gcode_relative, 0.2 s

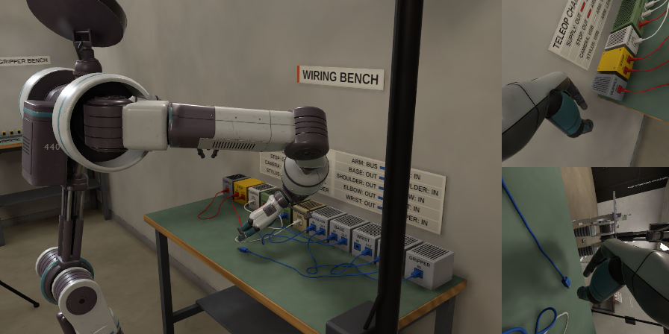R 514 -54 69, -20 67 -71, -96 -27 2, 14, tips 21 34 154, 23 82 155, 9 54 93. L 757 581 202, 21 32 -92, -83 56 0, 14, tips 21 -34 153, 23 -83 155, 9 -54 93. Base. Camera -370 -1276 739, 58 77 -27, 80 -60 -2

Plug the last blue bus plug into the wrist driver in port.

T1 G91 G1 X-0.1 Y0.5 Z-18.0 A0.0 B0.1 C0.4 S14.3
T2 G91 G1 X0.0 Y0.0 Z0.0 A0.0 B0.0 C0.0 S14.1
